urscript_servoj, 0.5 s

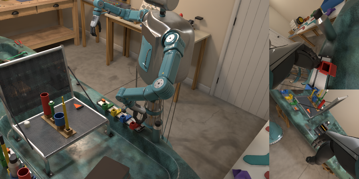R joints 18 71 5 104 85 -97 -25, 363 -458 309, -23 -20 -95, 73 61 -31, 44, tips 15 17 125, 23 76 125, 7 76 126. L joints 49 55 -88 100 82 -92 -142, 236 329 29, -1 1 -100, 99 -16 -2, 0, tips 27 -45 121, 23 -57 124, 6 -61 125. Torso joints 467. Base. Camera 662 1452 1066, -27 -79 -55, -96 28 6
servoj([0.3126, 1.2439, 0.0814, 1.8180, 1.4826, -1.6944, -0.4304]) # right
rq_move(139) # right
set_thumb([0.015, 0.017, 0.125]) # right
set_index([0.023, 0.076, 0.125]) # right
set_middle([0.007, 0.076, 0.126]) # right
servoj([0.8510, 0.9592, -1.5428, 1.7433, 1.4327, -1.6004, -2.4814]) # left
rq_move(255) # left
set_thumb([0.027, -0.045, 0.121]) # left
set_index([0.023, -0.057, 0.124]) # left
set_middle([0.006, -0.061, 0.125]) # left
set_torso([0.467])
set_base([0.000, 0.000, 0.0000])

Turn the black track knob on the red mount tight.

servoj([0.3105, 1.2441, 0.0833, 1.8176, 1.4829, -1.6941, -0.4313]) # right
servoj([0.7048, 1.1110, -1.3652, 1.6911, 1.7258, -1.2830, -2.0808]) # left
rq_move(157) # left
set_thumb([0.014, -0.017, 0.125]) # left
set_index([0.024, -0.070, 0.125]) # left
set_middle([0.006, -0.070, 0.125]) # left
set_base([0.000, 0.000, 0.0002])
